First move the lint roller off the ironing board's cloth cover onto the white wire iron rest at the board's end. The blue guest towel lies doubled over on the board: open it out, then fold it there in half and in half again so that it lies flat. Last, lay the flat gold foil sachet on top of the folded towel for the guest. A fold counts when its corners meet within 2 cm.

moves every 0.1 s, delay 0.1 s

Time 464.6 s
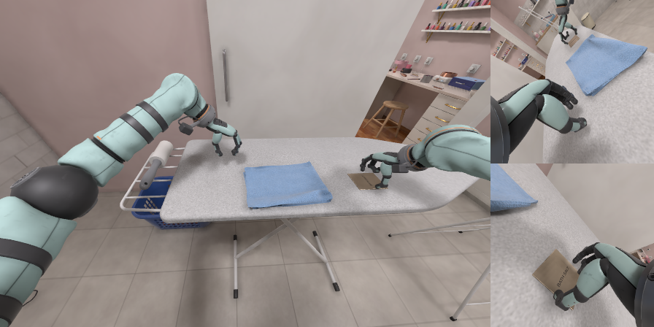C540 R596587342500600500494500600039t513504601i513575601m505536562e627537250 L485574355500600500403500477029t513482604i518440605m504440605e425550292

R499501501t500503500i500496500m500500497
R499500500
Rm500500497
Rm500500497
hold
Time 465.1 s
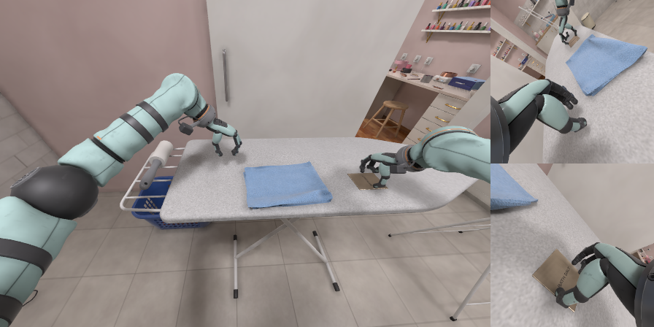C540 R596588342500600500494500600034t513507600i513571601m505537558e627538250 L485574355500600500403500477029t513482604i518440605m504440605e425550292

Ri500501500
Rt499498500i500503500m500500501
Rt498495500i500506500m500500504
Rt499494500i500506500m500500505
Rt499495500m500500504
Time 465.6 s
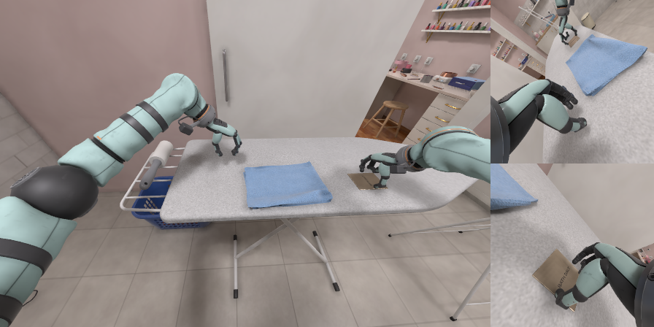C540 R596588342500600500494500600041t512503601i513576601m505537560e627538250 L485574355500600500403500477029t513482604i518440605m504440605e425550292

hold
hold
R499501498t501499500
R499505498
R500505499t501500500
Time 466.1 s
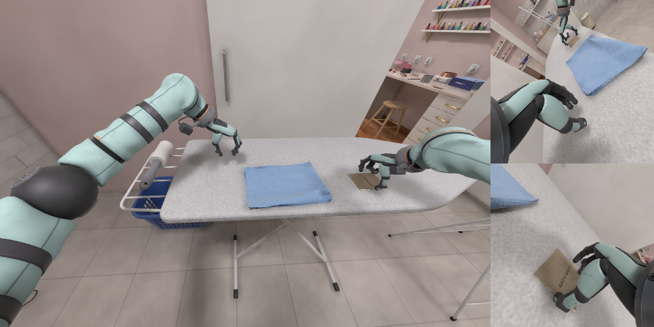C540 R596589342500600500494500600044t512500601i513577601m505537562e627538250 L485574355500600500403500477029t513482604i518440605m504440605e425550292

R500502499
R499502499i500501501
hold
hold
hold
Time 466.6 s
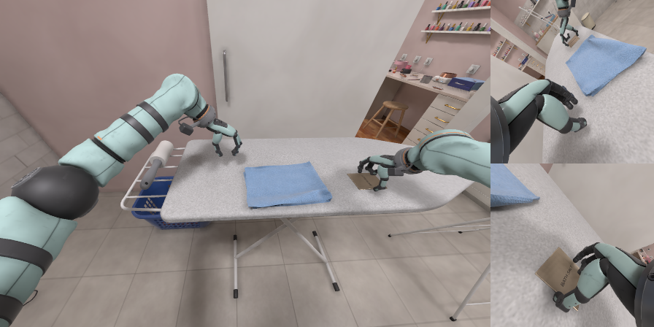C540 R596589342500600500494500600044t512501600i513579601m505537562e627539251 L486574355500600500403500477029t513482604i518440605m504440605e425551293

Rt501499500
R500503499t501501498
Rt501505494
hold
Rt500505494
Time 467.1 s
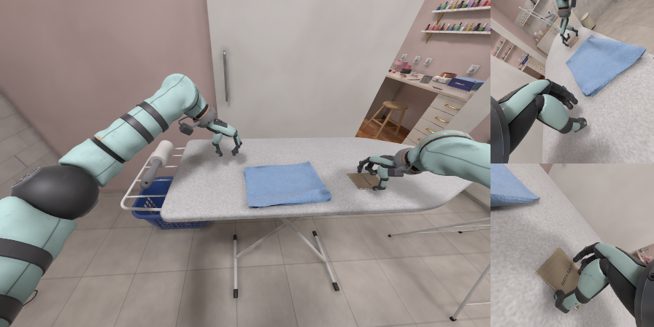C540 R596589342500600501494499600042t513504597i513579601m505537562e627539251 L486574355500600500403500477029t513482604i518440605m504440605e426550293

Rt500504495
Rt500504496
Rt500501502i500495501
Rt500502503i500491500m500500498
Rm500500497
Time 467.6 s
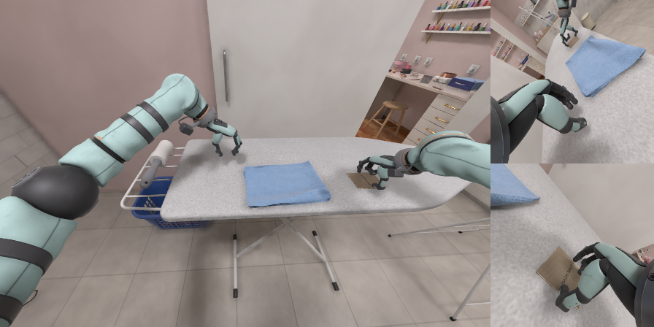C540 R596589342500600502494498600037t513509593i513580601m505537562e627539251 L486574355500600500403500477029t513482604i518440605m504440605e426550293

Rt500503499i500491499
Ri500492499m500500497
hold
Rt500502498i501493496m500500497
Rt500503497
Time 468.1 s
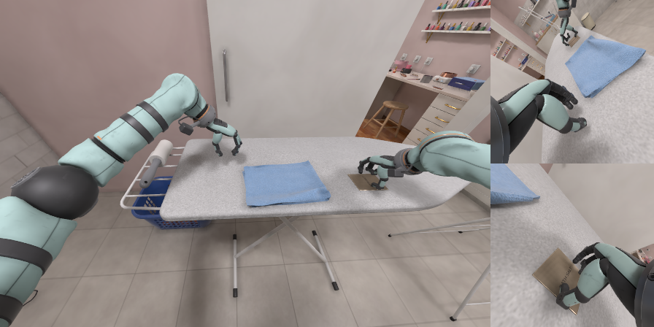C540 R596590342500600501494499600030t513512592i513572599m505537557e627539250 L486574355500600500403500477029t513482604i518440605m504440605e425550293

Ri500495497m500500497
Ri500498498
Ri500498498m500501498
hold
Ri500500499
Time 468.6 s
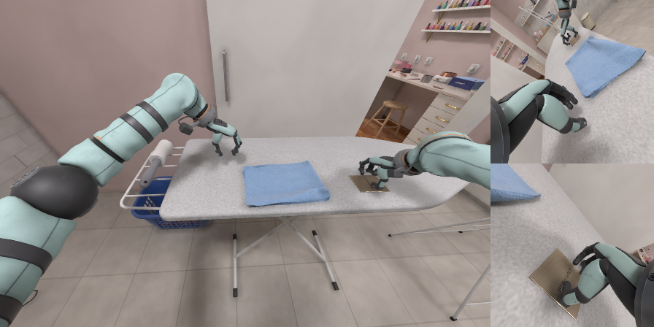C540 R596590342500600500494500600025t513515590i514567594m505537554e627539250 L485574355500600500403500477029t513482604i518440605m504440605e425550292

Rt500495501i500502497m500499509
Rm500500507
R499497499m500500505
R499493499t500499500m500500503
R499489499t499498501i499502501
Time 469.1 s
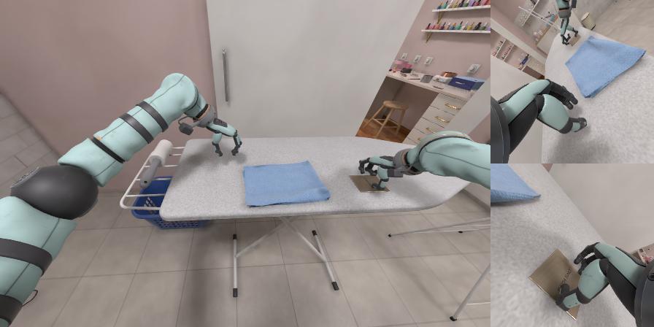C540 R596590342500600500494500600030t513511591i514568591m505537561e627539250 L485574355500600500403500477029t513482604i518440605m504440605e425550292

R500490494501500500500t501495504i499505505m500500501
R500493489503500500500t500497501i500502501
R500495491t500494506i500506506
Rt499494508i500504507
R499499499i500504506
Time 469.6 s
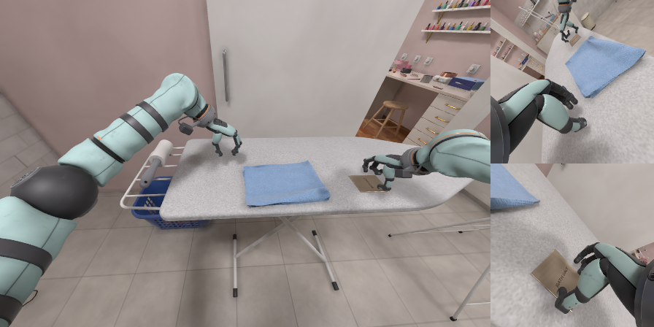C540 R596586339500600503494497600038t513505596i513575597m505537562e628535247 L485574355500600500403500477029t513482604i518440605m504440605e425550293

Rt500497503i500503503
Ri500502501
Rt500499500
hold
hold
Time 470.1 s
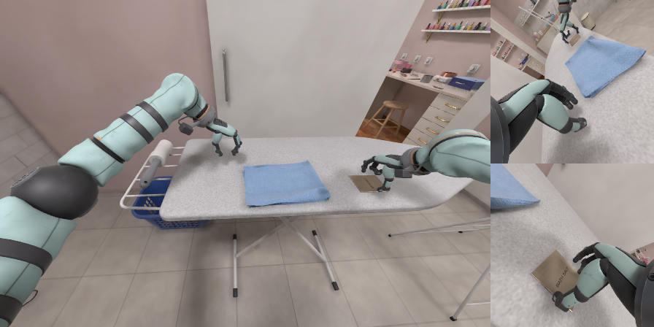C540 R596587339500600503494497600045t513500601i513579602m505537562e628535247 L485574355500600500403500477029t513482604i518440605m504440605e425550292

hold
R498503498500502500500
R498507498500503500500
R498506498
R499503499
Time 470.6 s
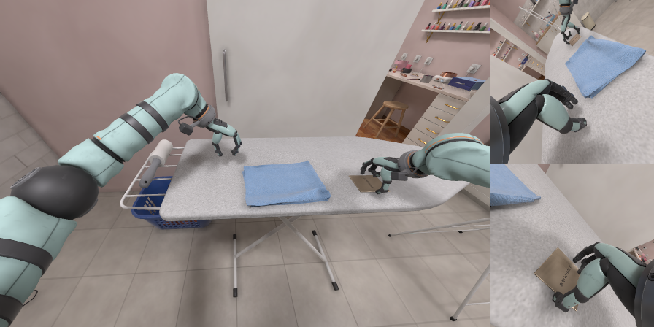C540 R596589339500600503496497600045t512500601i513579602m505537562e628536247 L485574355500600500403500477029t513482604i518440605m504440605e425550292

R499503499
hold
hold
Rt501498501
hold
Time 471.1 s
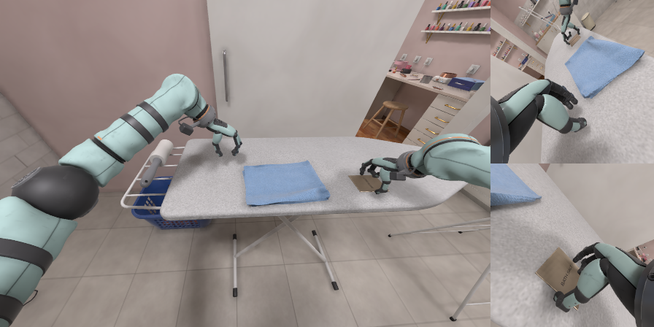C540 R596589339500600502497498600044t512502600i513579602m505537562e628537248 L486574355500600500403500477029t513482604i518440605m504440605e426550293

Rt501497501
hold
Rt501499500i500498500
Rt501503500i500494500m500500499
Rt501504500i500493500m500500497
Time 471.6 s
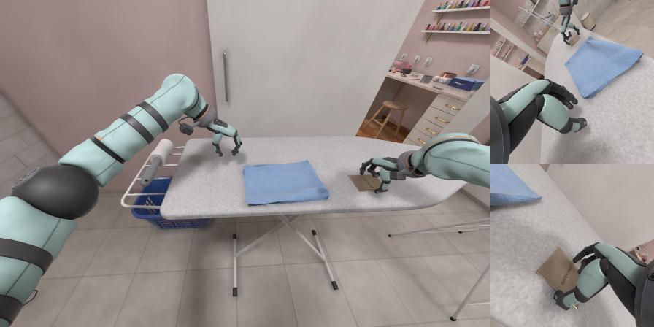C540 R596589339500600502497498600041t512504601i513577602m505537562e628537248 L486574355500600500403500477029t513482604i518440605m504440605e426550293

hold
Rm500500497
R500505500m500500497
hold
hold
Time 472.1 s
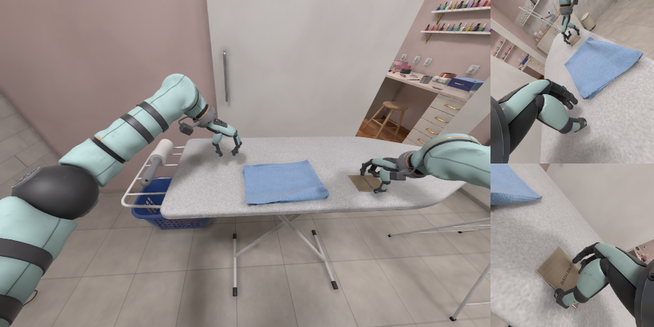C540 R596589340500600502497498600039t513506601i512576602m505537557e628537249 L486574355500600500403500477029t513482604i518440605m504440605e426551293

Rm500500497
hold
hold
R500504500
R500502500
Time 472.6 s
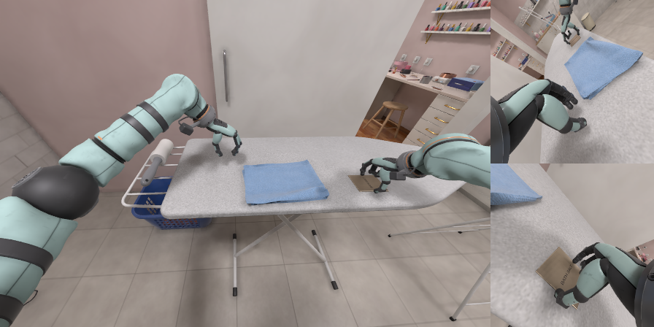C540 R596589340500600502497498600039t513505601i512576602m505537554e628537249 L486574355500600500403500477029t513482604i518440605m504440605e426551293

R500501500
R500500500
R500499499
hold
R499498499
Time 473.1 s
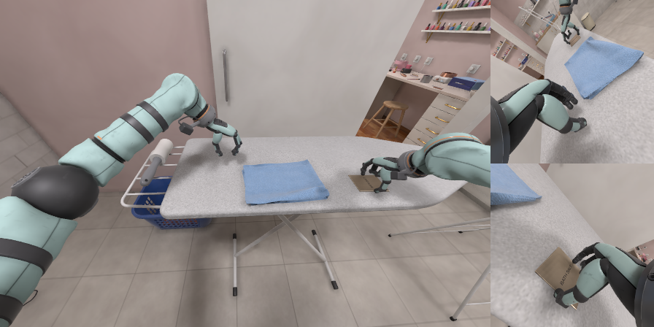C540 R596589339500600502496498600039t513505601i513576602m505537554e628536247 L486574355500600500403500477029t513482604i518440605m504440605e425550293

hold
R499497499
hold
R499496499
R499495499
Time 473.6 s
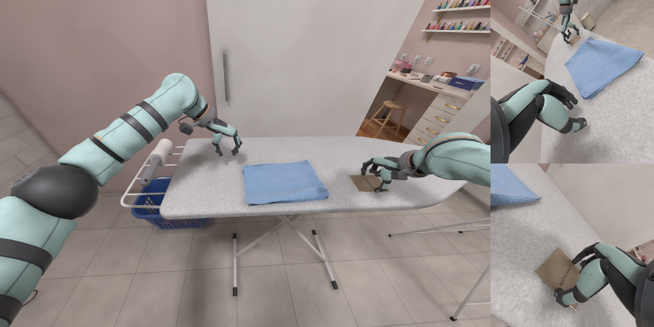C540 R596588339500600502497498600037t513506601i513574602m505537554e628536247 L486574355500600500403500477029t513482604i518440605m504440605e425550292

R499494499
R500494499m500501500
R500494499
R499494499t500497496i500503496m500500508
Rt500497500i500503500m500499508
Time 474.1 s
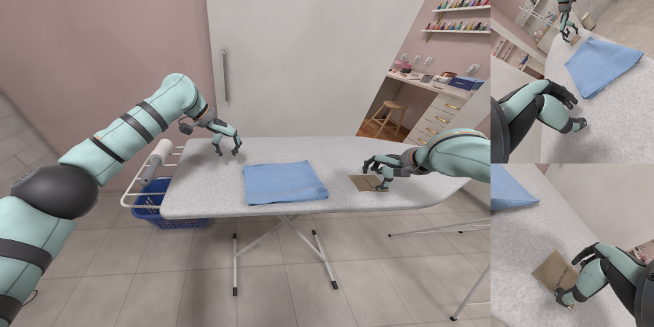C540 R596586339500600503496497600036t513506600i513572601m505537556e628535247 L485574355500600500403500477029t513482604i518440605m504440605e425550292

Rt500501501i500498500m500499504
Rt500499497i500501497m500500502
Rt500501498i500499499
Rt499502499i500499500m500500499
Rt500501502i500500503m500500499
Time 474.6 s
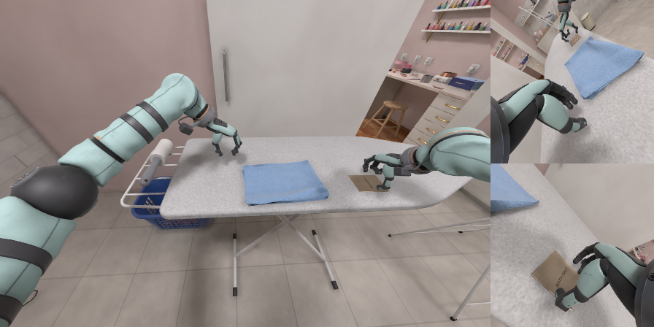C540 R596586339500600503496497600036t513506599i513573599m505537562e628535247 L485574355500600500403500477029t513482604i518440605m504440605e425550292

Rt501495505i500506505
Rt500487505i500513505m500500501
Rt501485503
Rt500489500i501508499m500500502
Rt500495499m500500501
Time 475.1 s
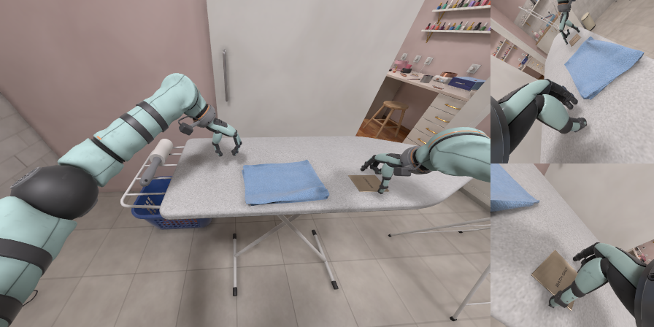C540 R596586339500600503496497600058t513491604i513586605m505536562e628535247 L485574355500600500403500477029t513482604i518440605m504440605e425550292

hold
Ri500503499
Rt499503501i499498500
R499500499499501500500t499504501
R498503499497502500500t500504501i500498500
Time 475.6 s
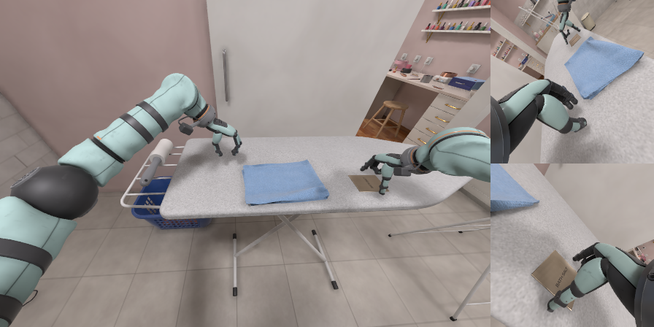C540 R596586339500600502497498600055t513492604i513582606m505536562e628536247 L485574355500600500403500477029t513482604i518440605m504440605e425550292

Ri501500500
Rt500505501i500497500m500500498
R499498499t500501500i500504499m500501500
Rt500505501i500501500m500500499
Rt500506501i500501500m500500497
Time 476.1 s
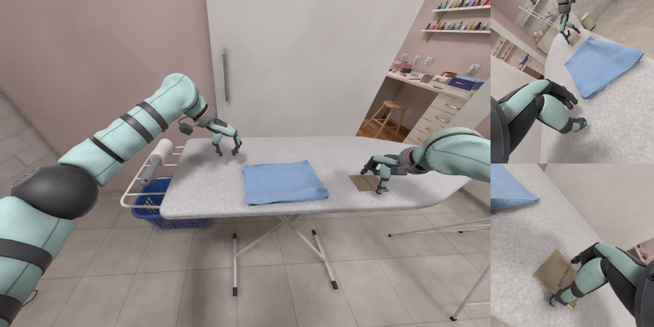C540 R595587339500600500498500600049t513497605i513579607m505537562e627536248 L485574355500600500403500477029t513482604i518440605m504440605e425550292

Ri500498500m500500497
Rm500500498
Rt500499500i500501500m500500501
R500499499t500494499i500506499m500500502
R500501499t500492498i500507498m500500503
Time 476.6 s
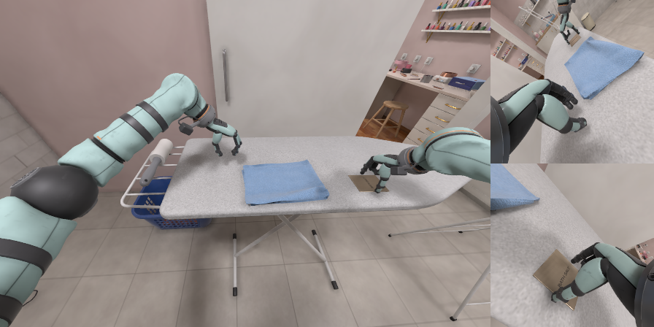C540 R595587339500600500498500600046t513500606i513580607m505537560e627536248 L485574355500600500403500477029t513482604i518440605m504440605e425550292

R499503499t500493499
R499504499i500503499
R499503499m500500501
Ri500504499
Ri500504499
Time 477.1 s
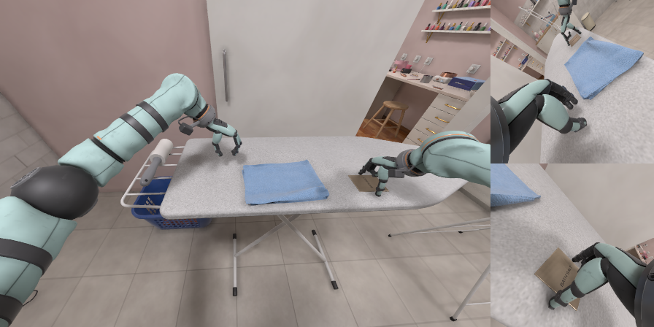C540 R595589340500600500498500600054t513493604i513582606m505537562e628537249 L485574355500600500403500477029t513482604i518440605m504440605e425550293

Rt500503500i500501499
Rt500509500i500493500
Rt500512500i500489500
Rt500513500i500487500
Ri500491501
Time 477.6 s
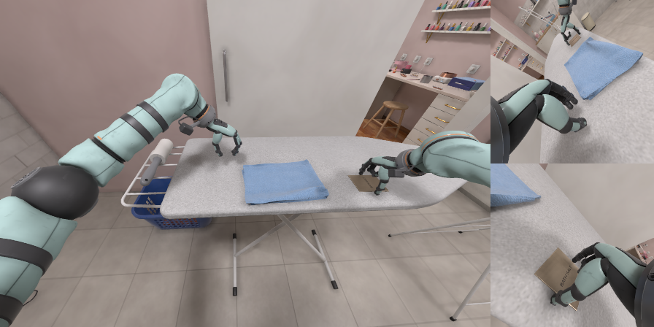C540 R595589340500600500498500600044t513501604i512578605m505537562e628537249 L486574355500600500403500477029t513482604i518440605m504440605e425550293

Rt500504501i500496501m500500499
Rt501506501i501493501m500500497
R500502499
Rt501508500i501492500m500500497
Rt500508500m500500497
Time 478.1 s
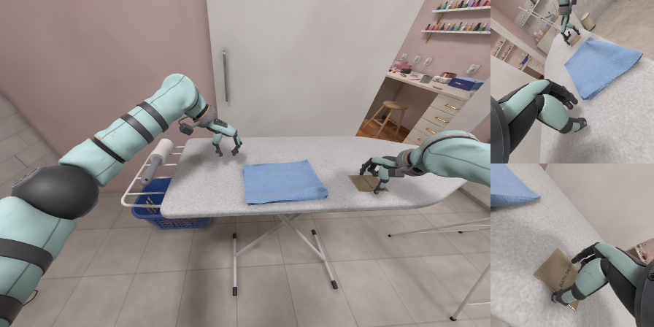C540 R595589340500600500498500600043t513501604i513577605m505537559e628537249 L486574355500600500403500477029t513482604i518440605m504440605e425550293

hold
hold
R500501499i500492501m500500498
R500499499
R500498499
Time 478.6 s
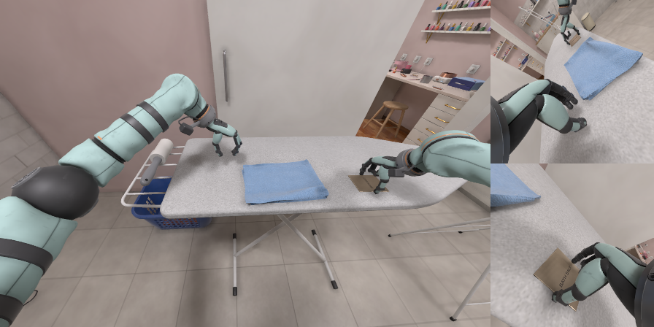C540 R595588340500600500498500600042t513502604i513577605m505537556e628537249 L486574355500600500403500477029t513482604i518440605m504440605e425550293

R499497498
R499495498t500508500i500492500m500500499
R499494499t501507500i501493500m500501498
R499491499
R499490498t500508499i500492499m500501498
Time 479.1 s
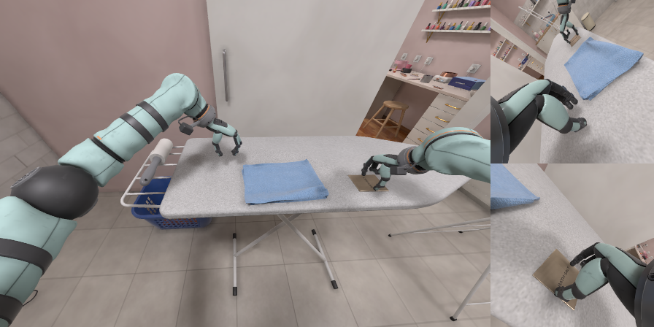C540 R595587339500600500498500600030t513510604i513568606m505537554e627537249 L485574355500600500403500477029t513482604i518440605m504440605e425550292

R500490498t499499500i499501500m500499508
R499490499m500498507
R499493499t500496500i500504500m500499507
hold
hold
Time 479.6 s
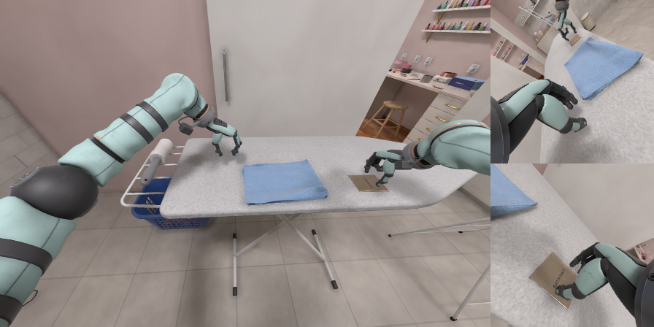C540 R595583339500600500498500600029t513511604i513568605m505536562e627535248 L485574355500600500403500477029t513482604i518440605m504440605e425550292

Rt500499500i500502500
Rt500494501i500507501
Rt500488501i500515500
Rt500485500i500515499
Rt500486499i500513498
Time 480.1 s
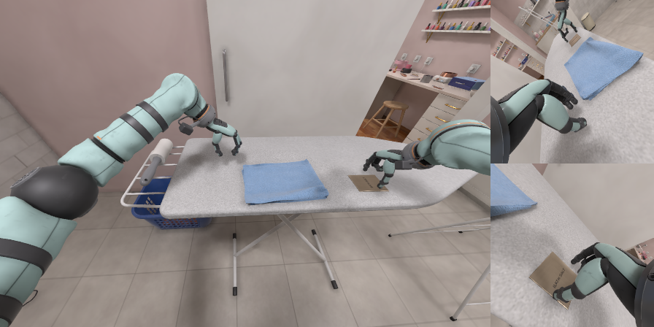C540 R595583339500600500498500600047t512499605i513582606m505536562e627535248 L485574355500600500403500477029t513482604i518440605m504440605e425550292

Rt500491498
Rt500495499
hold
hold
R499498499t500507501i500493501
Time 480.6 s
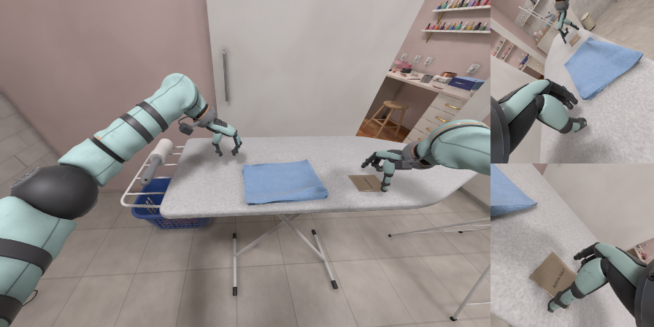C540 R595583339500600500498500600060t512490603i513589604m505536562e627535248 L485574355500600500403500477029t513482604i518440605m504440605e425550292

Rt500509499i500491499
R499498500t500508498i500492498
Rt500505498i500497499
Rt500507502i500492500m500500499
R499498498t500499500i500499498m500500501
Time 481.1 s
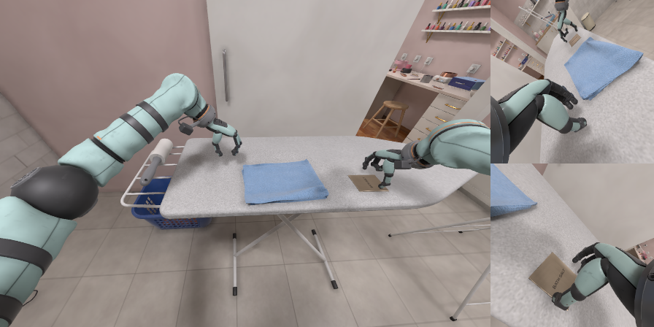C540 R595583340500600500498500600043t512501603i513577604m505536562e627536248 L485574355500600500403500477029t513482604i518440605m504440605e425550292

R499499498t500502500i500498500m500500501
R499503498t501509499i501493500m500500498
R498508498t500499498i500502499m500501500
R499507499t500499500i500501499
R499504499t500501501i500498500m500500499
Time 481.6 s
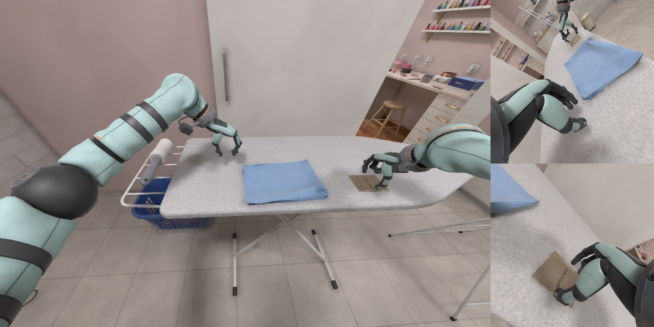C540 R595586339500600500498500600040t513504602i513575602m505537562e627536249 L485574355500600500403500477029t513482604i518440605m504440605e425550292

Rt500497498i500503499m500500501
hold
Rm500500501
hold
hold
